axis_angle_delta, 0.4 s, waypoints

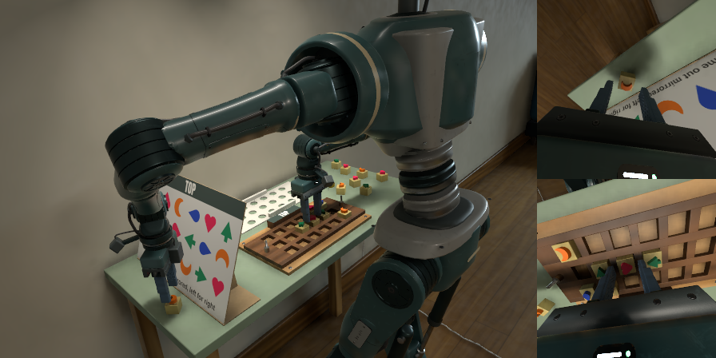R 317 -23 52, -1 0 -100, 1 100 0, 40. L 348 441 61, 0 0 -100, 67 -75 0, 46. Base. Camera -373 764 628, 68 -62 -40, -70 -71 -9

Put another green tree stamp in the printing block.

right position: 0.2 -5.6 2.9; gripper: 4.6
left position: 0.0 0.0 0.1
base: -0.1 0.0 0.0
